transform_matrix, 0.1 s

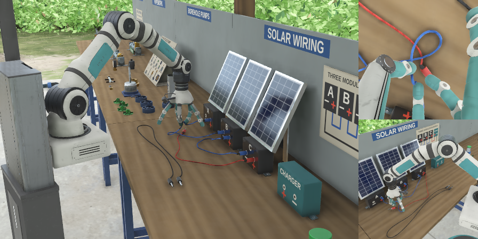R 631 186 63, -5 -5 -100, 70 72 -7, 23, tips 0 -19 144, 97 -32 141, 11 15 144, -12 17 145, -97 -32 141. Base. Camera -402 -1512 719, 49 82 -31, 85 -52 -3
matrix: -0.717 0.695 -0.050 0.631 0.697 0.715 -0.048 0.186 0.003 -0.069 -0.998 0.063; gripper: 0.023; thumb: 0.000 -0.019 0.144; index: 0.097 -0.032 0.141; middle: 0.011 0.015 0.144; ring: -0.012 0.017 0.145; little: -0.097 -0.032 0.141
base: 0.000 0.000 0.000

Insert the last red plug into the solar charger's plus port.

matrix: -0.717 0.695 -0.051 0.632 0.697 0.715 -0.048 0.186 0.003 -0.070 -0.998 0.066; gripper: 0.022; index: 0.096 -0.031 0.142; ring: -0.012 0.016 0.144; little: -0.096 -0.032 0.142
